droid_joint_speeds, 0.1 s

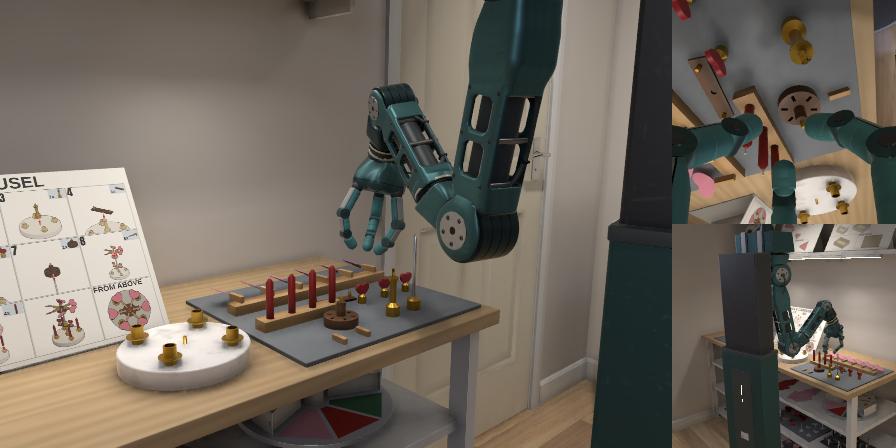R joints 23 3 134 -13 -109 -143, 366 -103 938, 7 25 -97, -46 87 19, 36, tips 0 -27 152, 23 13 152, -23 13 152. Torso joints 712. Base. Camera -190 739 1162, 59 -79 -18, -80 -60 0

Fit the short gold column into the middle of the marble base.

[0.19, -0.05, -0.13, 0.22, 0.09, -1.06, 0.75, 0.000, 0.000, 0.000, 0.000, 0.000, 0.000, 0.000, 0.000, 0.000, 0.000, 0.000, 0.000, 0.00]
